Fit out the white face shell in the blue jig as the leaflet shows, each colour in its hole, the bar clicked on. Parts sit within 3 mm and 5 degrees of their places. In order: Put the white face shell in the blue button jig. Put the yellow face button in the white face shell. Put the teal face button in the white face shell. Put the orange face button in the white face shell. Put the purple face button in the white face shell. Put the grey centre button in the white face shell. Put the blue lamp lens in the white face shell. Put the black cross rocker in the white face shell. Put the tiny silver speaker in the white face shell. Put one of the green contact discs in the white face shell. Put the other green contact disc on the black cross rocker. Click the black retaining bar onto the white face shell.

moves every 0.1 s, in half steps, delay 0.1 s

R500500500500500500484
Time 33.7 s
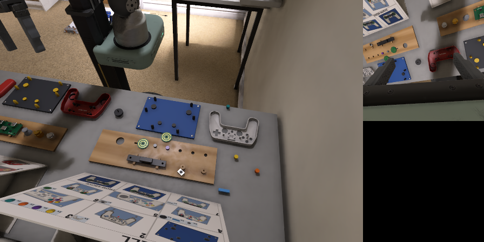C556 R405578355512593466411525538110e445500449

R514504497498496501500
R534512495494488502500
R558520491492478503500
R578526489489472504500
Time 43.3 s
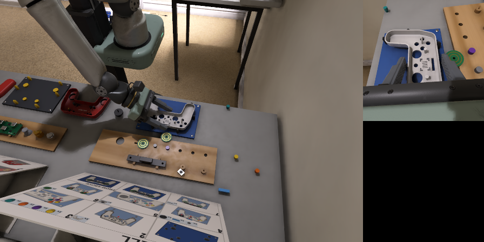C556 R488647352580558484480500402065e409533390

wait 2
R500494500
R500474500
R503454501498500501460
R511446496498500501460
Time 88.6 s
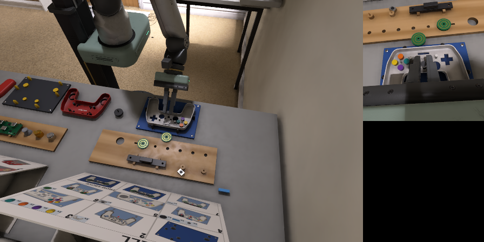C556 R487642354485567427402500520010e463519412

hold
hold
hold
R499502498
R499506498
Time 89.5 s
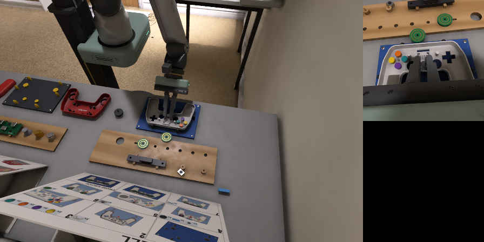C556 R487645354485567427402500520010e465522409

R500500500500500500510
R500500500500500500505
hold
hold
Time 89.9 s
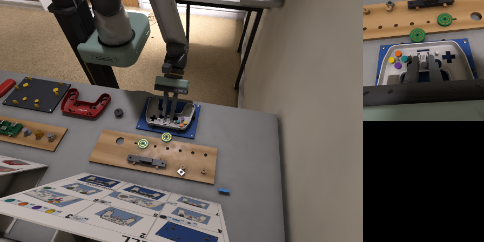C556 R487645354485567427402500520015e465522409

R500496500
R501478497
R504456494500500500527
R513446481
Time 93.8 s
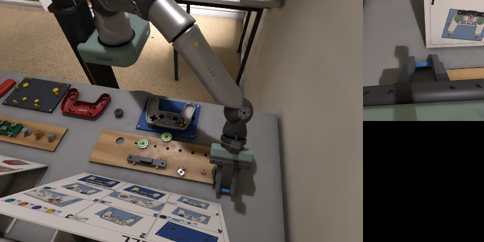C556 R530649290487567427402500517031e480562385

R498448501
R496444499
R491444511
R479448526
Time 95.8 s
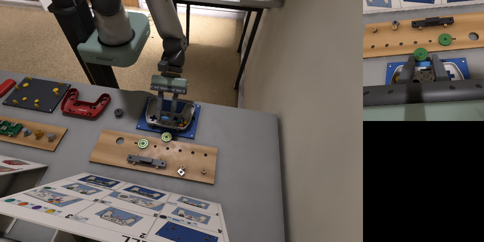C556 R486638346486567427402500519031e460518411

R501522502
hold
R500500500
hold
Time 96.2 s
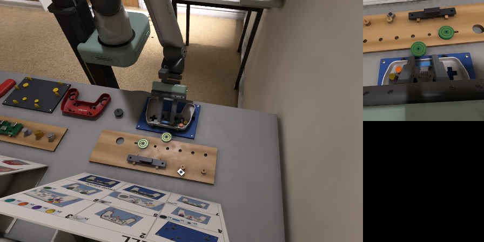C556 R485644346486567427402500520031e463521408

R500502500
R500506500
R500510500
R500508500
hold
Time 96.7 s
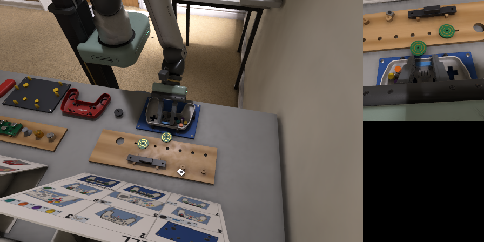C556 R485645346486567427402500520031e463522407

hold
R500500500500500500510
R500500500500500500505
hold
hold
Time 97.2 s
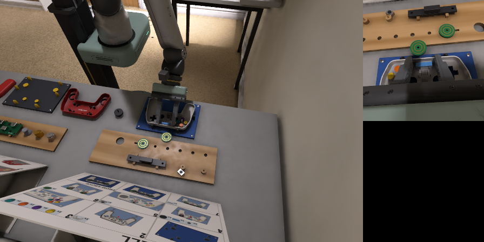C556 R485645346486567427402500519036e464522407

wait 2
R500498500
R497482505
R494464513500502500500
R487462523494508502500
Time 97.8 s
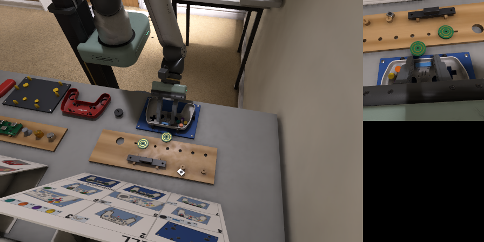C556 R485642347486567427402500520036e463521408

R481474532487516506500
R474486542484522508500
R469492553480526509500e532512506
R465496558478528510500
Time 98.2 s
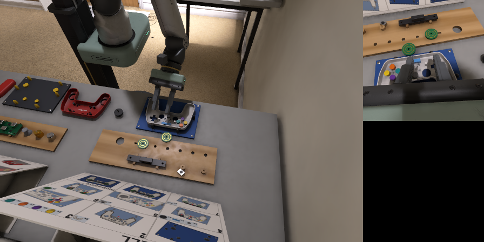C556 R480637355473559424405499532036e464519414

R463498561479528511500
R465498560480526511500
R468500557482524508500
R475500544485520507500
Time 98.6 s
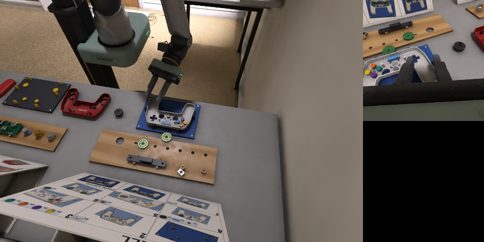C556 R473637368454544423414499550036e473523415

R481500532489514506500
R489500516494508502500
hold
hold
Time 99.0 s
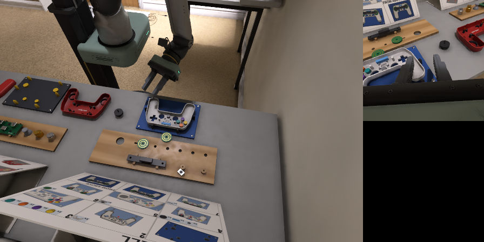C556 R469637374447538424418500558036e479527416

R500502500
R498502501
R483500493503506497500
R463498483506512494500
R441498474510516492500
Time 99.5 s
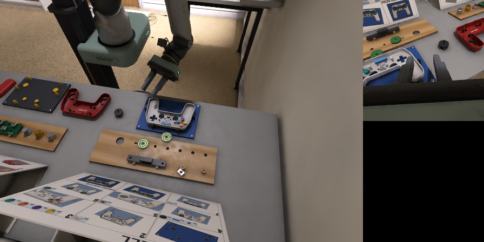C556 R468637374445539426420500559036e478526415

R428498467513520489500
R420498463515524487500
R421500465513526487500e433472482
R436504473511522488500e446484482
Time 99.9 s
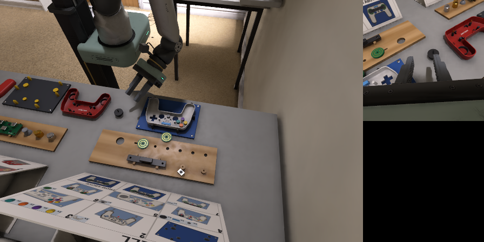C556 R453636367439549438429501571036e466520412

R456508481509516491500
R473516488
R480522490
R490516495500500500500
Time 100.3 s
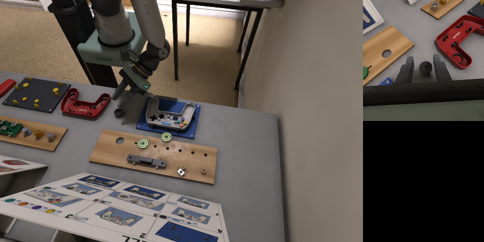C556 R442638362435557450439500579036e458519409

R497506499
hold
hold
hold
R498512501500500500480
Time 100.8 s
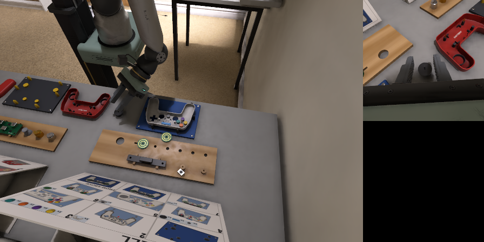C556 R440641361435557450439500579036e459520407

R498524501
R497526499
R498520501
R500516500
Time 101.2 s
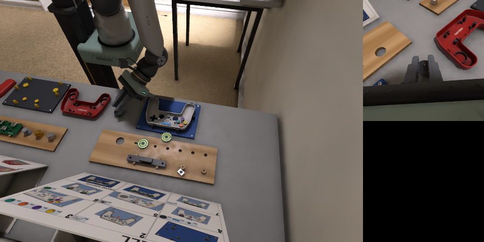C556 R440644361435557450439500579016e461523404

R500510500
hold
hold
R500500500500500500484
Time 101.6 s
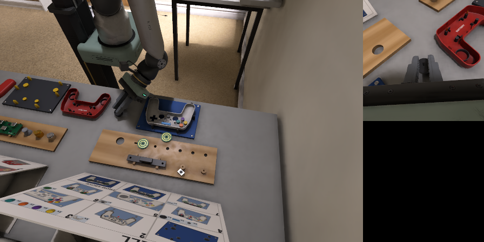C556 R440647361435557450439500579016e462525402

hold
hold
hold
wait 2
R500482500
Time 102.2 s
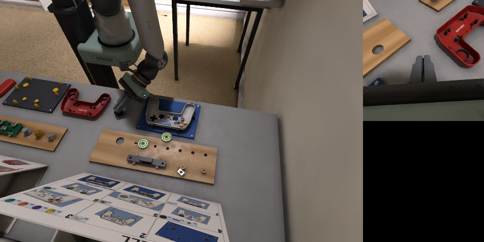C556 R440647361435557450439500579002e462525402

R500464500
R501452502
R504450499
R515452495500504500500
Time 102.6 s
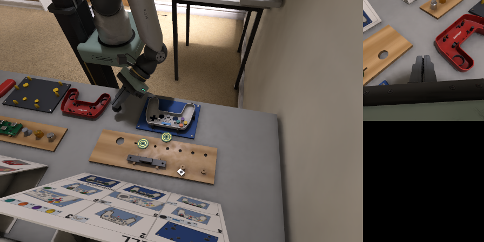C556 R440639362435557450439500579002e458520408

R531458492500508500500
R555474488500516500500
R575488483500524500500e527524478
R587498482501528502500e537538465
